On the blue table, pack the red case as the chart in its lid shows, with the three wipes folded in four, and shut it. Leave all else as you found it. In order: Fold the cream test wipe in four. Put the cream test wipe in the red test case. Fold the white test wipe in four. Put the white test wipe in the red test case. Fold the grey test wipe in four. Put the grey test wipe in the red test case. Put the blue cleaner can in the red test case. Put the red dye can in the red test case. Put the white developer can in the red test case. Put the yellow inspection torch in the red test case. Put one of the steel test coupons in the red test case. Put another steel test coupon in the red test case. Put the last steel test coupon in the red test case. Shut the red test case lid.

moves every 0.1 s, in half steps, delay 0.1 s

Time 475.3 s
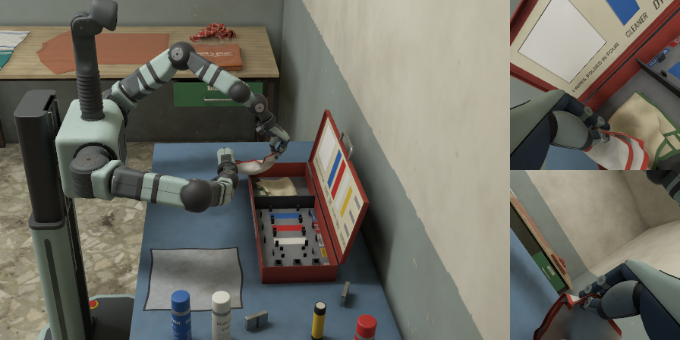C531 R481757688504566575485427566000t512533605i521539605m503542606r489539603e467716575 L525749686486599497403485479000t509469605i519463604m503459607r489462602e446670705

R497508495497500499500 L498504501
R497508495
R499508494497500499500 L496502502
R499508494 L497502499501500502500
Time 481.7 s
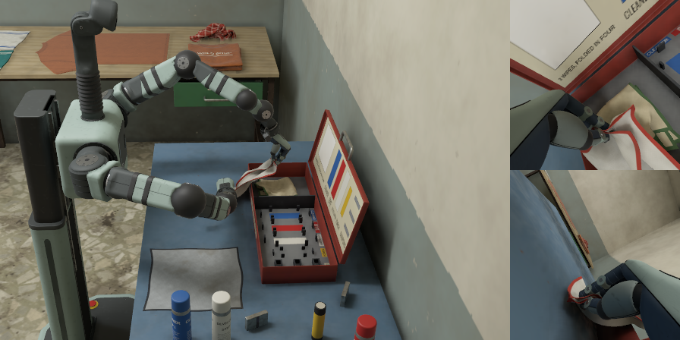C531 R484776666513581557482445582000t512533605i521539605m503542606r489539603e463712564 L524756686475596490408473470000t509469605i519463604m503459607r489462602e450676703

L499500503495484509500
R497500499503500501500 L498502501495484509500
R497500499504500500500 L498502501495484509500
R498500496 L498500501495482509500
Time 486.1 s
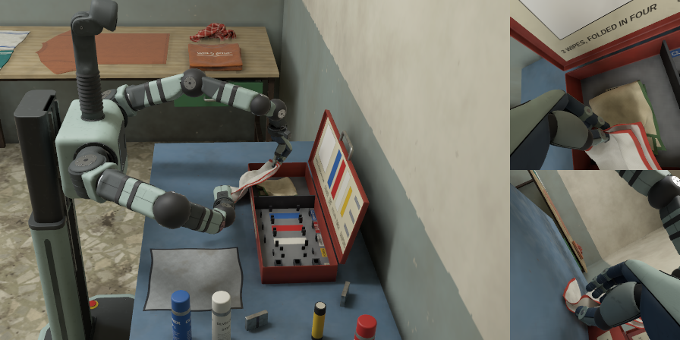C531 R482770648512577562481440578023t512521605i517557605m503557605r489557602e454709548 L525757686465588470433453442000t510469605i519462604m503459607r489462602e455687694

R479456483
R482464489e476486476
R489480496
hold
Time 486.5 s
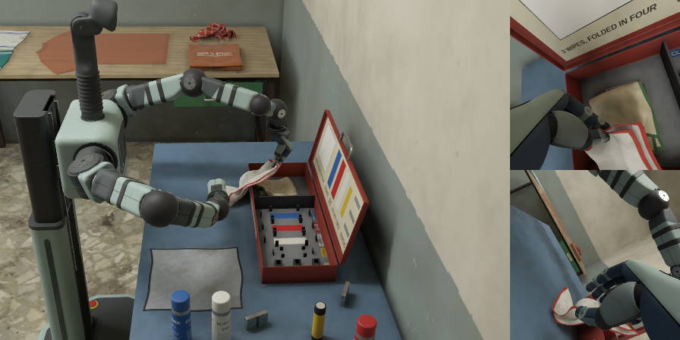C531 R478761643512577562481440578023t512521605i517557605m503557605r489557602e448704542 L525757686465588470433453442000t510469605i519462604m503459607r489462602e456688694

hold
R498498501
R498498501
R497496499 L496498502
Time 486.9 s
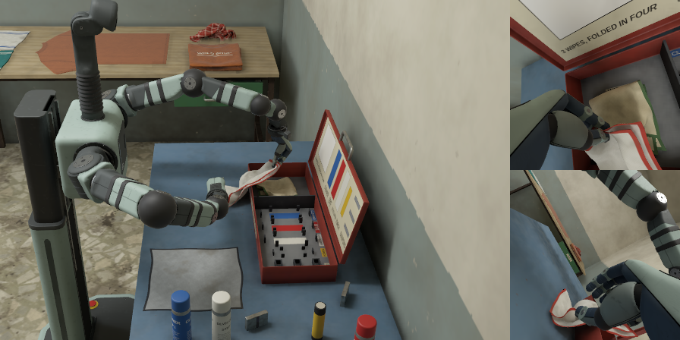C531 R477760643511577562481440578023t512521605i517557605m503557605r489557602e447704542 L525757686465588470433453442000t510469605i519462604m503459607r489462602e456688694

R496492495498506501500 L501498502501502497500
R496486491495512504500 L505498502503502497500
R496482486494514507500 L506498504505504496500
R495482485494514507500 L506498504504504494500
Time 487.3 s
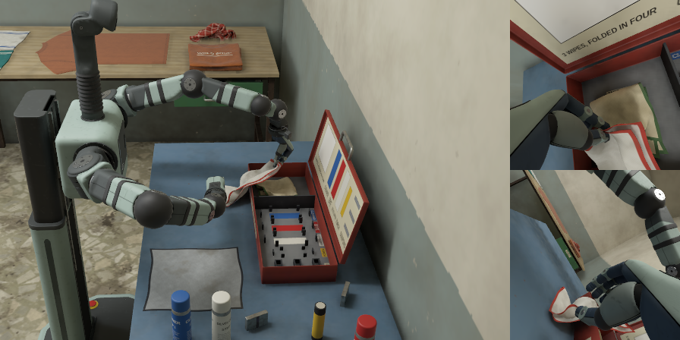C531 R477758641513579560487441580023t512521605i517557605m503557605r489557602e445703540 L527757686466589471431455443000t510469605i519462604m503459607r489462602e456688693

R495482485494514507500 L508498503504504494500
R495480485493516508500 L508498503504504494500
R494478483493516508500 L508500503504504494500
R493478481493518508500 L508498503505504491500
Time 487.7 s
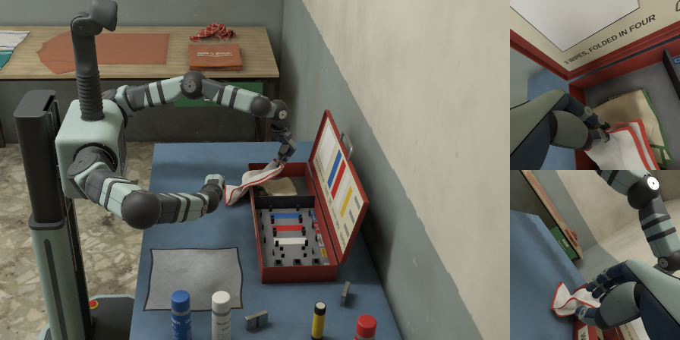C531 R477754637515582554500445583023t512521605i517557605m503557605r489557602e440700535 L529757686469592475428460444000t510469605i519462604m503459607r489462602e456689692

R495478480493518510500 L511498504505506491500
R495478480492518510500 L511498504506506493500
R495478480491520509500 L511498504506506493500
R497476479491520509500 L511498504505506491500
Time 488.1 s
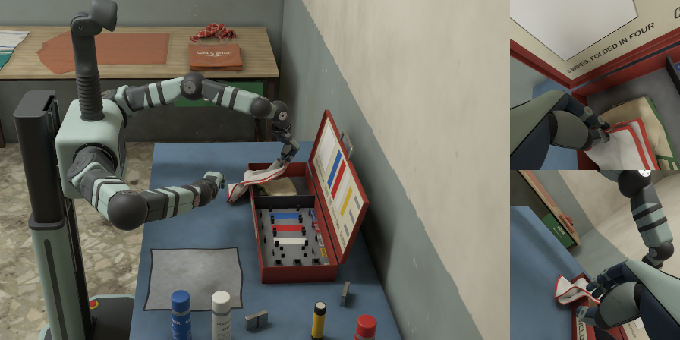C531 R476750632517587547516450585023t512521605i517557605m503557605r489557602e432698531 L532757687473594481423467445000t510469605i519463604m503459607r489462602e456689691

R498476477492520510500 L511498504507504490500
R498476477492522510500 L512496503507504490500
R499478474491522509500 L514496502507506490500
R501476473491524509500 L512498503507506490500
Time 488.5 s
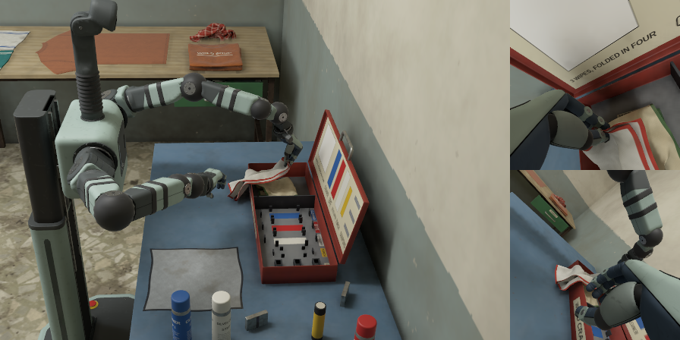C531 R476745626517590539534457584023t512521605i517557605m503557605r489557602e426696528 L536757687479597486419475447000t510469605i519463604m503459607r489462602e456690690

R499476474493524508500 L512498503506506489500
R499476474492526506500 L515494504506504489500
R499476474492526506500 L517492503506504489500
R501476473492524506500 L517494503506506489500
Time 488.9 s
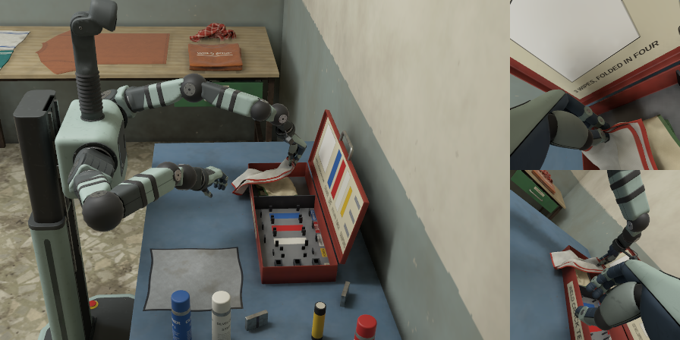C531 R477740620519594530552465578023t512521605i517557605m503557605r489557602e420695526 L540756688486599491415484449000t510469605i519463604m503459607r489462602e456690690

R501478473492524506500 L515494504506504489500
R501478473492526506500e494490501 L513494505506504489500
R500480471492526506500e499494503 L512492503508504488500
R500482471492524506500e500490504 L510492502506504489500
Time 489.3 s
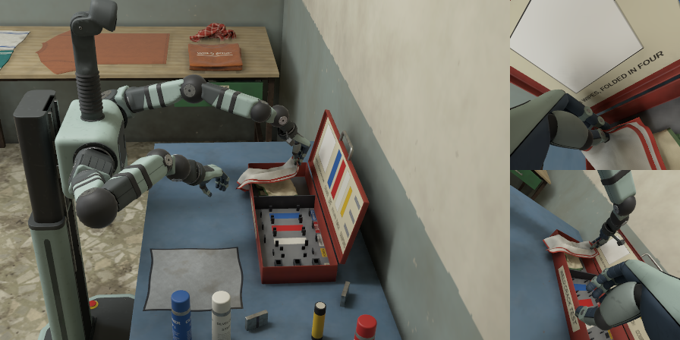C531 R477735613519596521568471568023t512521605i517557605m503557605r489557602e417693526 L545755688494600497412493452000t510469605i519463604m503459607r489462602e456691689

R500480471492524506500e503486505 L507492501506506489500
R500480471492524506500e505488506 L504490505506504489500
R500484471494522507500e503490507 L502490504503502492500
R501484473496522506500e503490505 L501490502502502495500
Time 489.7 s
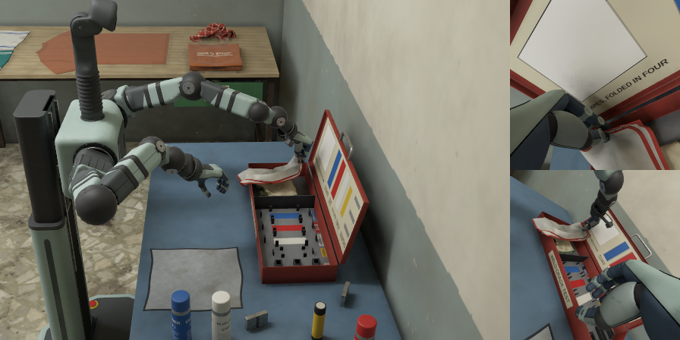C531 R478732605518598512580478556023t512521605i517557605m503557605r489557602e417691526 L547753689502600501411503455000t510469605i519463604m503459607r489462602e455689690

R501484473495520504500e504492505 L501486502502502495500
R501486473496520506500e504496500 L501486502501502497500
R501488473498518505500 L499484503501502497500
R499488474497518503500 L499484503501502497500
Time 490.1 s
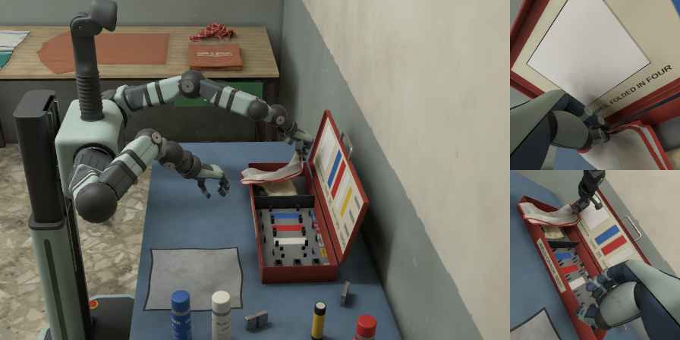C531 R478729599515599508589483542023t512521605i517557605m503557605r489557602e417690527 L548751689505600502410506456000t510469605i519463604m503459607r489462602e455687690

R499488474495518504500 L499482503501502497500
R500488476495516504500 L498482501
R501490478498516505500 L498482501501500497500
R501490478500516504500 L498482501501502497500
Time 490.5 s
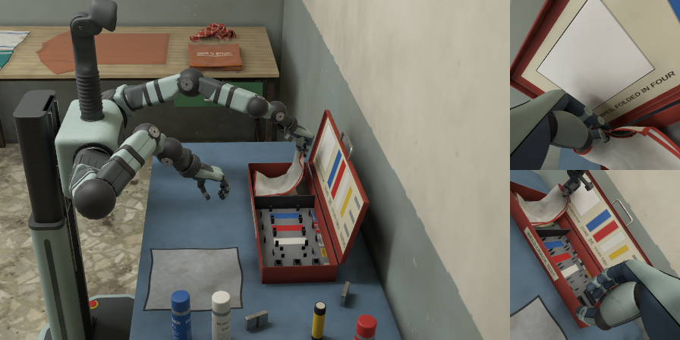C531 R479726593513599504594487531023t512521605i517557605m503557605r489557602e416688527 L548747689507600503410507457000t510469605i519463604m503459607r489462602e454686690

R500490480499514503500 L496482502501502497500
R498492481497512503500 L497484503
R499492483497512503500 L497484503501500497500
R500492487499510503500 L496486502
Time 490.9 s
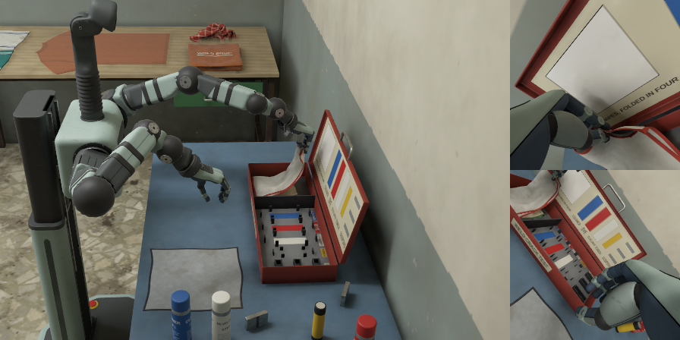C531 R479725587510599502597490521023t512521605i517557605m503557605r489557602e415686528 L549744689508600504410509458000t510469605i519463604m503459607r489462602e453684690

R498496492498506501500 L496492502
hold
hold
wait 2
R497498503
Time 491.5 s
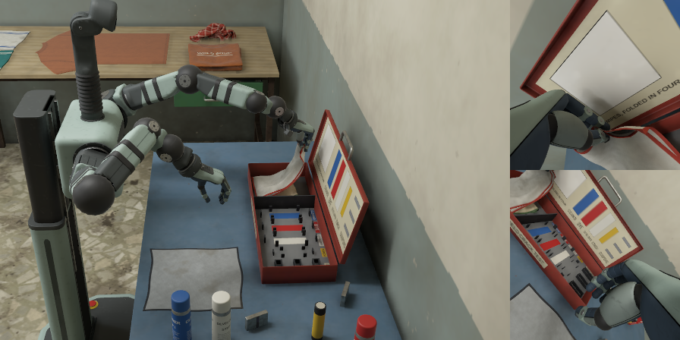C531 R479724586509600501598491517023t512521605i517557605m503557605r489557602e415685528 L549742689509599504410510458000t510469605i519463604m503459607r489462602e453683690

R498500505
hold
hold
L497492503
